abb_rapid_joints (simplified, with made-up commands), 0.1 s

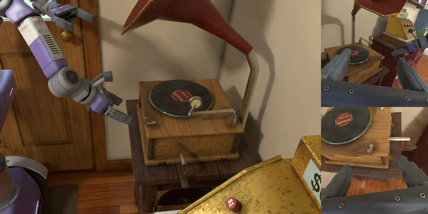R joints -46 57 -75 116 120 49 64, 576 -191 105, 74 20 -64, 25 -97 0, 94. L joints 23 7 -8 134 92 66 25, 438 191 251, 70 -71 -7, -71 -70 -3, 94. Torso joints 206. Camera 541 -1061 772, 15 79 -60, 99 -15 5
T_ROB_R: MoveAbsJ [-46.1,57.2,-75.1,116.5,119.8,49.3,64.1], v10, fine, tool0;
T_ROB_R: g_MoveTo 93.9;
T_ROB_L: MoveAbsJ [23.0,7.2,-7.7,133.6,92.0,66.2,25.1], v10, fine, tool0;
T_ROB_L: g_MoveTo 94.0;
Set_torso [206.0];

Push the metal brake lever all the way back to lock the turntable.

Stop;
